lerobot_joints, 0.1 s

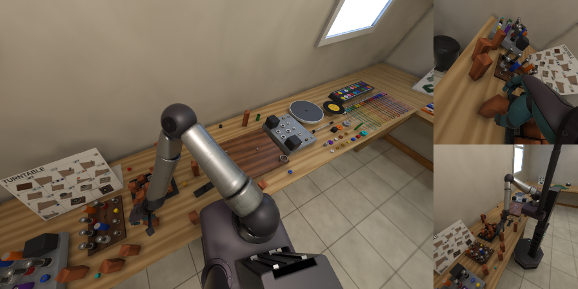R joints -34 62 37 112 21 -18 -66, 198 454 132, 0 0 -100, 0 100 0, 57, tips 15 11 124, 24 82 125, 6 83 125, -10 40 66, -21 39 60. Torso joints 850. Base. Camera 12 140 925, 56 -13 -82, -23 -97 0
{"j1.pos": -34.4, "j2.pos": 61.6, "j3.pos": 36.5, "j4.pos": 111.9, "j5.pos": 21.1, "j6.pos": -18.4, "j7.pos": -66.2, "grip.pos": 59, "thumb_x.pos": 15.3, "thumb_y.pos": 10.6, "thumb_z.pos": 124.4, "index_x.pos": 23.9, "index_y.pos": 82.3, "index_z.pos": 125.3, "middle_x.pos": 6.4, "middle_y.pos": 82.7, "middle_z.pos": 125.4, "ring_x.pos": -9.8, "ring_y.pos": 40.4, "ring_z.pos": 66.1, "little_x.pos": -21.2, "little_y.pos": 38.9, "little_z.pos": 59.6, "t1.pos": 850.0, "forward.pos": 0.0, "left.pos": 0.0, "turn_left.pos": 0.0}

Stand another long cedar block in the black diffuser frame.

{"j1.pos": -34.1, "j2.pos": 65.4, "j3.pos": 36.4, "j4.pos": 110.7, "j5.pos": 18.9, "j6.pos": -20.3, "j7.pos": -66.3, "grip.pos": 51, "thumb_x.pos": 15.3, "thumb_y.pos": 14.6, "thumb_z.pos": 124.4, "index_x.pos": 23.9, "index_y.pos": 77.1, "index_z.pos": 125.3, "middle_x.pos": 6.4, "middle_y.pos": 77.6, "middle_z.pos": 125.4, "ring_x.pos": -9.9, "ring_y.pos": 40.5, "ring_z.pos": 66.1, "little_x.pos": -20.9, "little_y.pos": 38.8, "little_z.pos": 59.6, "t1.pos": 850.0, "forward.pos": 0.0, "left.pos": 0.0, "turn_left.pos": 0.0}
